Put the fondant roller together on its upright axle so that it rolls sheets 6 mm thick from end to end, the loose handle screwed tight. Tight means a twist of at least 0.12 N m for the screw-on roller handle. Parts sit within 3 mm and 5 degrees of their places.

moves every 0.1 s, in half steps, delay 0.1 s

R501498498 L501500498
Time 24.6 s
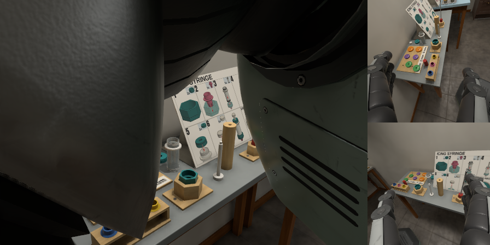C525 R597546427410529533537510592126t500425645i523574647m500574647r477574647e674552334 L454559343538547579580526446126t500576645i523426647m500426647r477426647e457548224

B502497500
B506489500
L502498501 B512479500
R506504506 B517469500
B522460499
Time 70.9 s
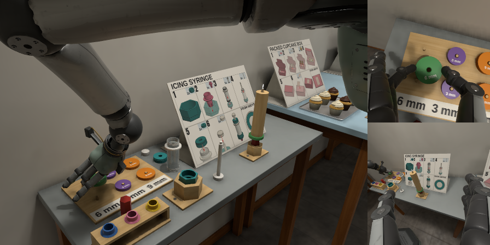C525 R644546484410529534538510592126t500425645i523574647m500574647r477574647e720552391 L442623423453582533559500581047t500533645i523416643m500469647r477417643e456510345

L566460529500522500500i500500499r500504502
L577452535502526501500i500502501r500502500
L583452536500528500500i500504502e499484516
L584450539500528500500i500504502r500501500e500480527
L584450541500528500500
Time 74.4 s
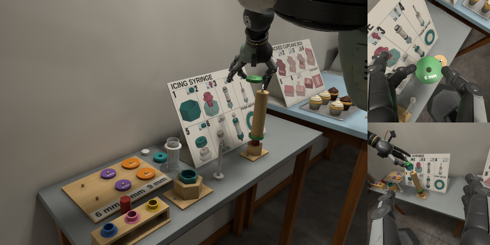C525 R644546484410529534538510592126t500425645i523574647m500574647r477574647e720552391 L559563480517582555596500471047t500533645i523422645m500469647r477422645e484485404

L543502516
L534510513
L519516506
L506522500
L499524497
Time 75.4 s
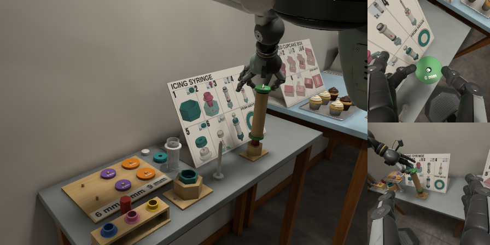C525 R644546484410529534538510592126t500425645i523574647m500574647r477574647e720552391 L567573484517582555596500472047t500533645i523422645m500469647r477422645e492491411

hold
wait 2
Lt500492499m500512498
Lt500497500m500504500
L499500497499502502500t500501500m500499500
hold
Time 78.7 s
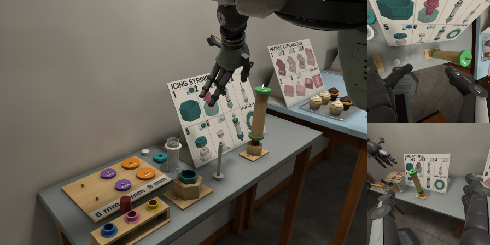C525 R644546484410529534538510592126t500425645i523574647m500574647r477574647e720552391 L537565459514589544573460556061t500541645i523399631m500461647r477398629e468489384

L416520432468404467500i500497497
L418520433472404470500
L418518433472402475500e476504436
L418518433472400477500
L418518433472400481500
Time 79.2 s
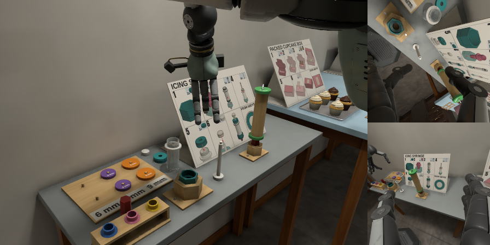C525 R644546484410529534538510592126t500425645i523574647m500574647r477574647e720552391 L514571440510595529486472595061t500541645i523399631m500461647r477398629e459492365

L418520433476398484500e487498441
L418522433477398487500e492492445
L420524435478398491500e492492451
L424530436479396493500e497498461
L429536440480396496500e495506463
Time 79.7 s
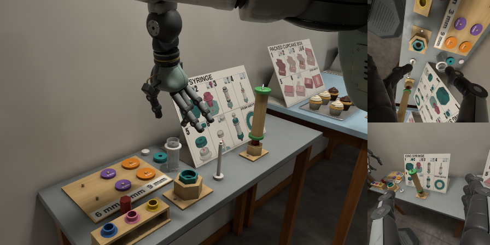C525 R644546484410529534538510592126t500425645i523574647m500574647r477574647e720551391 L492577422505599514411498545061t500541645i523399631m500461647r477398629e456492349

L434546444484396497500e499520468
L438554449488396498500e499518470
L447562456492398500500
L456568461493400502500
L463574465495412503500
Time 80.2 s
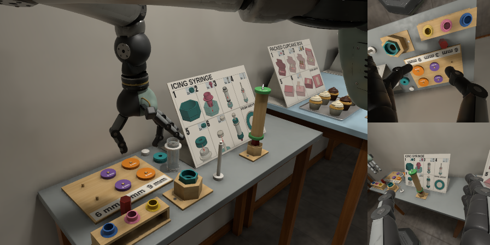C525 R644546484410529534538510592126t500425645i523574647m500574647r477574647e720551391 L474590408501600503413502451061t500541645i523399631m500461647r477398629e455496339

L470576474497430501500
L477576478500452500500
L484570484502476501500
L487556488502490501500
L494538492
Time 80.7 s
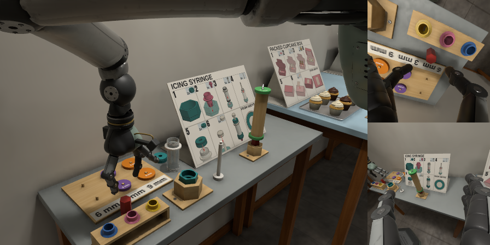C525 R644546484410529534538510592126t500425645i523574647m500574647r477574647e720551391 L466611401500600500454500411061t500541645i523399631m500461647r477398629e456503338

L497520495
L499506497
hold
hold
hold
hold
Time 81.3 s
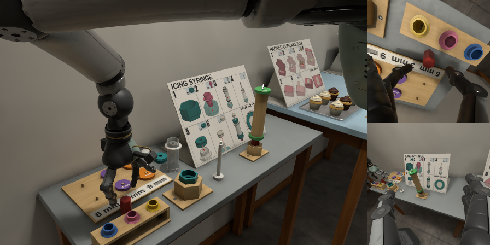C525 R644546484410529534538510592126t500425645i523574647m500574647r477574647e720551391 L465617400500600501455501411061t500541645i523399631m500461647r477398629e456505339

L503500499
hold
L503498499
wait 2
L501506496499496502500t500498500i500498498m500502500
L504516495499492502500t500495500m500505500
L503530497500492500500
L501538498t500495500m500505500
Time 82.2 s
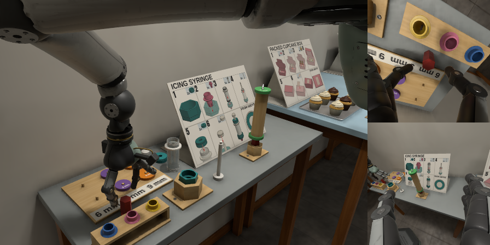C525 R644546484410529534538510592126t500425645i523574647m500574647r477574647e720551391 L466619400499600500457500410058t500539645i523400631m500463647r477398629e456505340

L501534498t500499500m500501500
L501522498500500500500t500496499i500498498m500506499r500501501
L501510496t500499500i500497497m500502500r500499500
Lt500499500i500497497m500502500
Lt500495500i500498498m500507499r500502502
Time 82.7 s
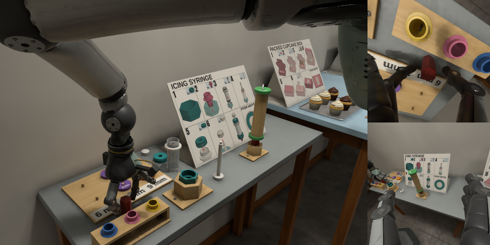C525 R644546484410529534538510592126t500425645i523574647m500574647r477574647e720551391 L466626400500600500459500409048t500535645i523401632m500469646r477398629e456508342

Lt500499500i500497497m500501500r500501500
Lt500499500m500501500
Lt500497500m500502500r500499499
Lt500493500m500506500
Lt500490500m500510500r500499500
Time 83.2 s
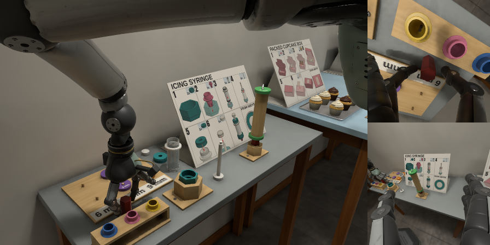C525 R644546484410529534538510592126t500425645i523574647m500574647r477574647e720551391 L466626400500600500459500409042t500532645i523401633m500472646r477398629e456508342

Lt500489500m500510500
Lt500498500m500502500
Lt500494498i500498498m500509497r500502502
Lt500489496i500501501m500517493r500505505
Lt500485495i500504503m500521491r500508506
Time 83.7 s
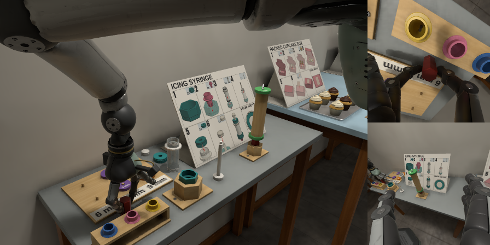C525 R644546484410529534538510592126t500425645i523574647m500574647r477574647e720551391 L466626400500600500459500409025t500523645i523401633m500481646r477397629e456508342

L503494499i500505504m500519492r500507506
L503488499i500506504m500520492r500506505
L500480500i500506504r500507505
L498472499i500505503
L501468498i500506503
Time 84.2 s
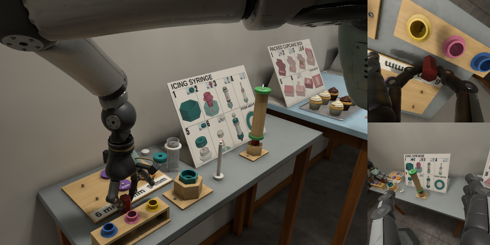C525 R644546484410529534538510592126t500425645i523574647m500574647r477574647e720551391 L466624400500600500459500409020t500521644i523409639m500483645r477407638e456508341

L501470496i500506503r500504503
L501478498i500506503r500505503
L500486500i500506503r500503502
L500492500i500506503r500500499
Lr500500499
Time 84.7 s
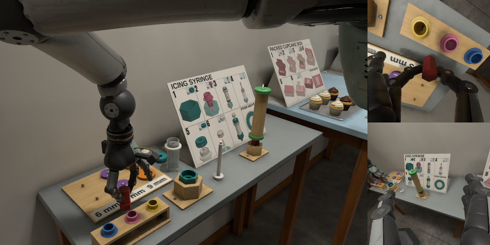C525 R644546484410529534538510592126t500425645i523574647m500574647r477574647e720551391 L466618400500600500459500409020t500521644i523418643m500483645r477415642e456505339

Lr500501501
Lr500505503
L503498499r500504502
L506492502500498500500r500499499
L511480505r500500499
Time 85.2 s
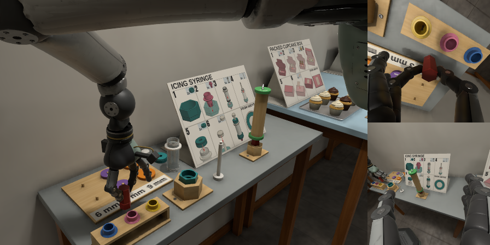C525 R644546484410529534538510592126t500425645i523574647m500574647r477574647e720551391 L466617400500600500459500409020t500521644i523422645m500483645r477418644e456505339

L521464515500498500500r500502501
L533450523500496500500
L544436533500494500500r500504502e499478531
L555426540500492500500
L559426546500492500500
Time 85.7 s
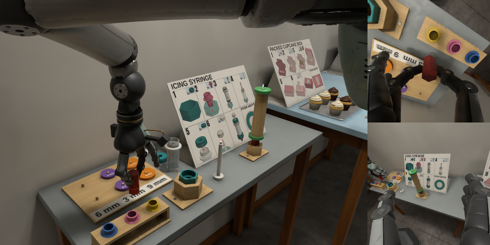C525 R644546484410529534538510592126t500425645i523574647m500574647r477574647e720551391 L473607405500600500462500407020t500521644i523422645m500483645r477420644e456502342

L565432547498492499500
Re499502502 L568436551498492499500e512464577
L571442554500492500500e517444585
L573448554499492502500e525430589
L575454555500492500500e535430590
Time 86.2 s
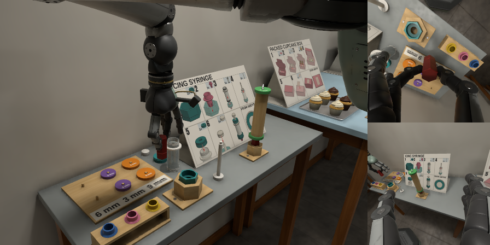C525 R644546484410529534538510592126t500425645i523574647m500574647r477574647e720552391 L488590418500600500469500405020t500521644i523422645m500483645r477422645e458493359

L574456557500492500500e542446588
L576460557500494500500e545462585
L578462558500494500500e553456584
L578460558501492498500e558458577
L576460557501492498500e558470570
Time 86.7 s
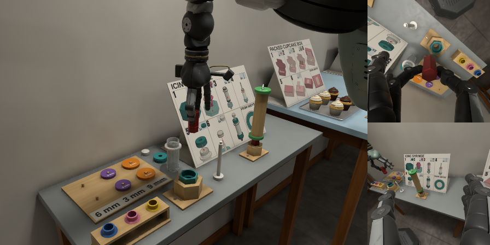C525 R644546484410529534538510592126t500425645i523574647m500574647r477574647e720552391 L509578434499600500475500403020t500521644i523422645m500483645r477422645e469478383

L576460557501492498500e561478567
L578462558500494500500e570468566
L576462557502494501500e576462559
L576460559503492499500e576468553
L576460557501492498500
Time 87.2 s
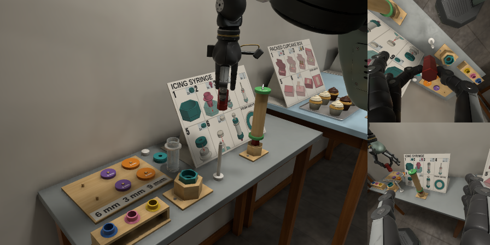C525 R644546484410529534538510592126t500425645i523574647m500574647r477574647e720552391 L533567452500600499483499402020t500521644i523422645m500483645r477422645e487469401

L576460557502492501500
L576462557502492501500e589478543
L574466557501494498500e597472537
L573470556500494500500e596484534
L566480550502496501500e587500531
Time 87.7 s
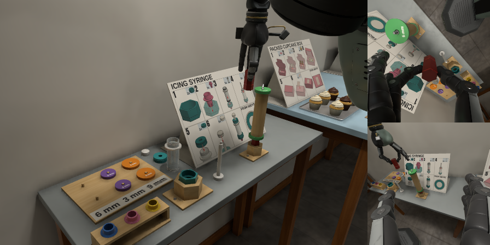C525 R644546484410529534538510592126t500425645i523574647m500574647r477574647e720552391 L554557469500600499490499401020t500521644i523422645m500483645r477422645e510463413

L556492541
L536498526503498499500
L521500515
L507500504
hold
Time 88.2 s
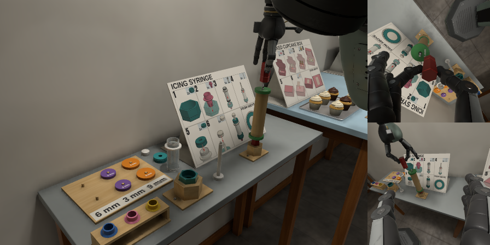C525 R644546484410529534538510592126t500425645i523574647m500574647r477574647e720552391 L567555479500600500493500400020t500521644i523422645m500483645r477422645e526464419

L499498496
hold
hold
hold
L497498495
L495498494
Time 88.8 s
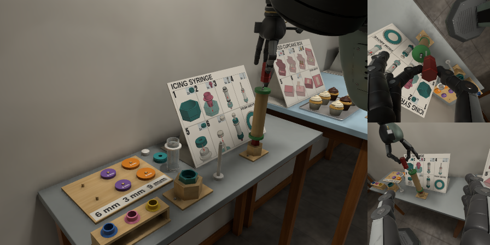C525 R644546484410529534538510592126t500425645i523574647m500574647r477574647e720552391 L568555479500600500493500400020t500521644i523422645m500483645r477422645e526464419

hold
hold
hold
L501498504499500502500
L502498513
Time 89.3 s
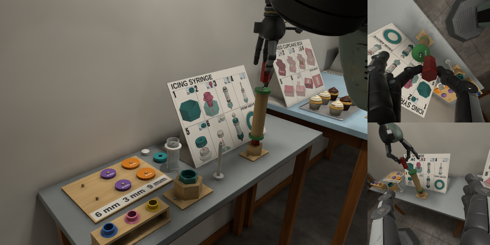C525 R644546484410529534538510592126t500425645i523574647m500574647r477574647e720552391 L567555479500600500493500400020t500521644i523422645m500483645r477422645e526464419

L504500522
L504504526
L503512516
L499518504
L497520497
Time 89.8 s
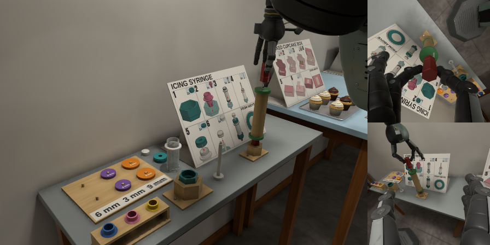C525 R644546484410529534538510592126t500425645i523574647m500574647r477574647e720552391 L569557485499600500492499400020t500521644i523422645m500483645r477422645e533466421

L497518495
L499516496
L499512497
L499506497500506500500
L499500496500514500500
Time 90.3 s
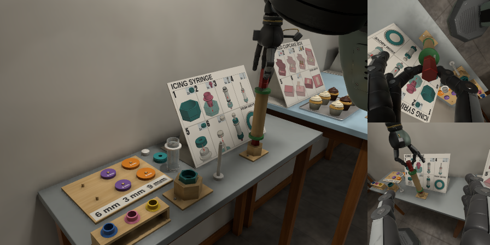C525 R644546484410529534538510592126t500425645i523574647m500574647r477574647e720552391 L568562485499600500492500400020t500521644i523422645m500483645r477422645e532470422

L499498496500530500500
L499498496500548500500e513488498
L501498496500574500500
L501498496498596499500e519474491
L500498494498606499500
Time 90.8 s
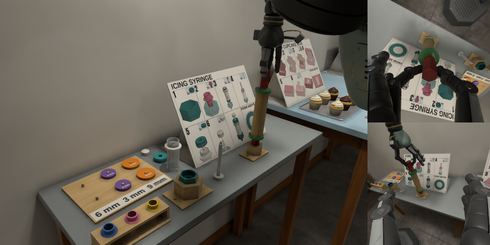C525 R644546484410529534538510592126t500425645i523574647m500574647r477574647e720552391 L569562485499600500447499415020t500521644i523422645m500483645r477422645e533467421

L500498494501608498500e508488496
L500498494501608498500e500500500
L500498494498608499500e502504501
L498500493498608499500e504502501
L500498494500610500500e503498499
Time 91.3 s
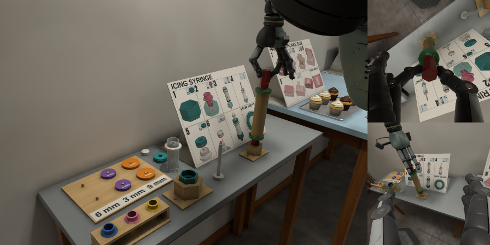C525 R644546484410529534538510592126t500425645i523574647m500574647r477574647e720552391 L569562484500600500401500489020t500521644i523422645m500483646r477422645e535463420

L498498493500608500500e500500500
L498498493500608500500e500500500
L497498495498608499500e500502500
L495498494498608499500e502502501
L495498494501608498500e502500501
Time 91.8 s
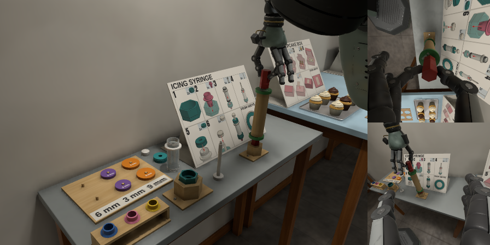C525 R644546484410529534538510592126t500425645i523574647m500574647r477574647e720552391 L569562483500600500447500585020t500521644i523422645m500483646r477422645e534462419

L495498496501608498500e503498499
L495498496500610500500e504502501
L497498497500608500500e503506505
L497498497498610499500e503506503
L496498499498608499500e505508504
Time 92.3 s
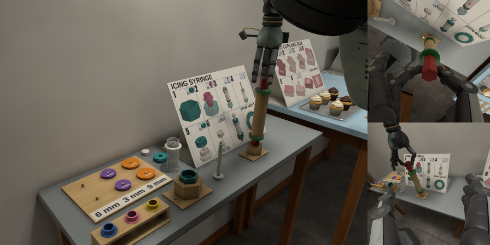C525 R644546484410529534538510592126t500425645i523574647m500574647r477574647e720552391 L568562483500600500545500590020t500521644i523422645m500483646r477422645e533462419

L496498499500610500500e508504502
L498498499501610498500e508504502
L498498499498610499500e508504500
L498498499500608500500e510504503
L498498499500608500500e507506504
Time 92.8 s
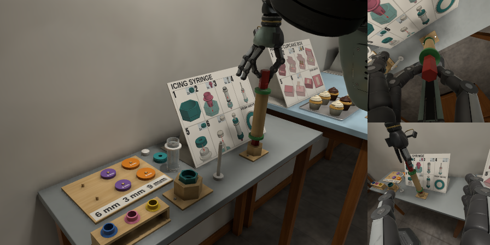C525 R644546484410529534538510592126t500425645i523574647m500574647r477574647e720552391 L567562484500600499600500508020t500521644i523422645m500483646r477422645e534462419

L499498497500604500500
L501498498498582499500
L501498498500556500500
L499498497501530498500
hold
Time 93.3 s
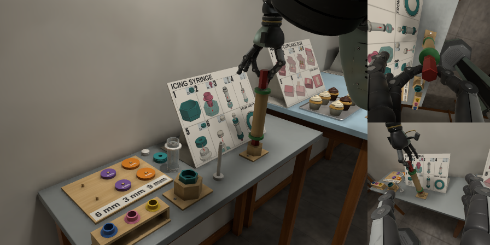C525 R644546484410529534538510592126t500425645i523574647m500574647r477574647e720552391 L568562485500600499579500438020t500521644i523422645m500483646r477422645e537460419

hold
hold
L499498496502498501500t500490497m500515495
Lt500496499m500505499
L499498496502496501500t500501500m500499500
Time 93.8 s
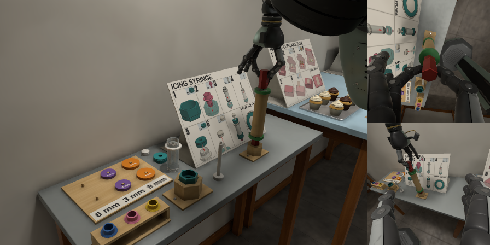C525 R644546484410529534538510592126t500425645i523574647m500574647r477574647e720552391 L568562484500600500578500437021t500521644i523422645m500483646r477422645e536460419

L499498497500490500500
L499496496500476500500t500501500
L501496496500458500500t500501500m500500499
L501496496500430500500t500503500m500498500
L500496494500406500500t500508500i500492496m500492500r500492496
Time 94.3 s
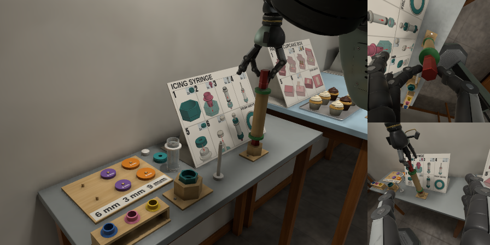C525 R644546484410529534538510592126t500425645i523574647m500574647r477574647e720552391 L568561484500600500591500459025t500523645i523422645m500480646r477422645e535461419

L499496496502396501500t500511500i500486492m500489500r500486492
L499498496502394501500t500507500i500486492m500491500r500482488
L499498496500394500500t500502500i500487491m500496500r500487491
L499500496500394500500i500489491r500489492
L499500496499392502500i500491493e502522507
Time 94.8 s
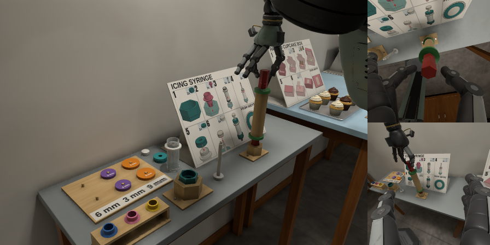C525 R644546484410529534538510592126t500425645i523574647m500574647r477574647e720552391 L568561484500600500585500552044t500532645i523405635m500470646r477403634e531467421

L499498496499394502500r500496497e506508502
L501498496502394501500i500497498e506502502
L499498496502394501500r500499499e504502501
L499498496500392500500e506504502
L499498496500392500500e508504502
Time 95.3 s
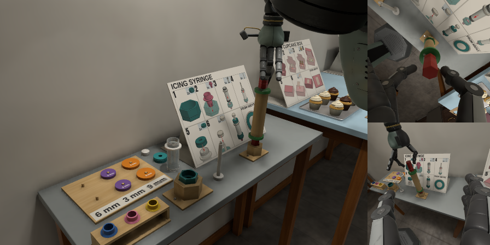C525 R644546484410529534538510592126t500425645i523574647m500574647r477574647e720552391 L568561484500600500501500600044t500532645i523397629m500470646r477398630e530470422

L499498497500394500500e508502502
L499498497502394501500e508500502
L499498497502394501500e508500502
L499498496500394500500e505506504
L499498496500394500500e505508504
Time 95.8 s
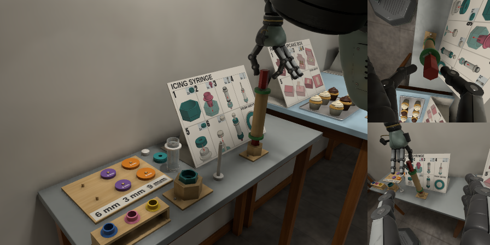C525 R644546484410529534538510592126t500425645i523574647m500574647r477574647e720552391 L568561484500600500422500563044t500532645i523397629m500470646r477399630e530470422

L499500497500392500500e508502502
L499498497502394501500e508502502
L499496497502394501500e506502502
L499498497500394500500e506504502
L497498497500392500500e506504502
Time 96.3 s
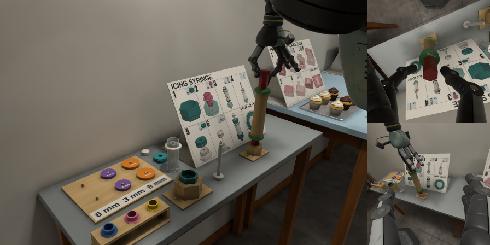C525 R644546484410529534538510592126t500425645i523574647m500574647r477574647e720552391 L569561484500600500409500459044t500532645i523397629m500470646r477399630e530470422

L497500497502392501500e506502502
L499500497502398501500e506498500
L499498497500418500500
L499498496500444500500
L499498496500472500500
